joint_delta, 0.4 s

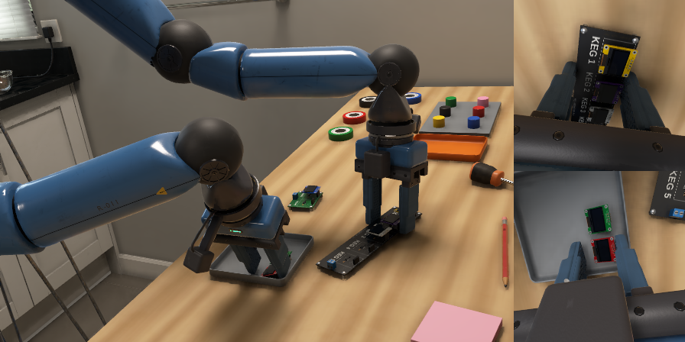R joints -23 13 89 21 -89 -58, 492 41 22, 6 41 -91, 99 -13 0, 35. L joints 0 40 47 7 -90 -117, 643 187 14, -5 -13 -99, 89 -46 2, 49. Torso joints 728. Camera 734 -580 433, -33 86 -38, 94 30 -14

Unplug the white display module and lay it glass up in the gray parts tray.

R492547515499468559500 L500505465499520497490 T499
